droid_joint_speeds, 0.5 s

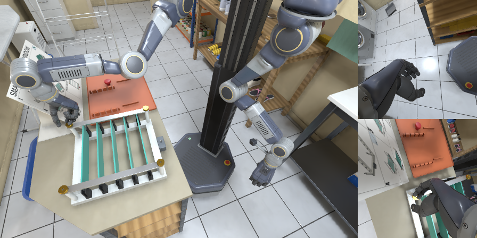R joints 1 65 39 40 -41 -105 148, 603 -352 999, 46 4 -89, -88 -11 -46, 21, tips 15 30 125, 24 65 125, 6 65 125, -10 40 66, -21 39 59. L joints 87 -20 -9 85 10 -63 -82, 149 349 706, -42 0 -91, -91 0 42, 38, tips 15 -20 124, 21 -73 125, 4 -74 125, -12 -74 122, -28 -76 110. Torso joints 703. Base. Camera 678 265 1547, -51 -39 -77, -62 79 1

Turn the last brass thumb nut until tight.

[-0.01, -0.02, -0.20, 0.10, -0.01, -0.13, -0.71, 0.99, 0.002, 0.024, -0.006, -0.003, -0.017, -0.004, 0.000, -0.010, -0.004, 0.000, 0.002, -0.004, 0.000, 0.000, 0.000, 0.00, 0.00, 0.02, 0.00, 0.01, 0.00, -0.02, 0.60, 0.000, 0.000, 0.000, 0.000, 0.000, 0.000, 0.000, 0.000, 0.000, 0.000, 0.000, 0.000, 0.000, 0.000, 0.000, 0.001, 0.000, 0.000, 0.000]
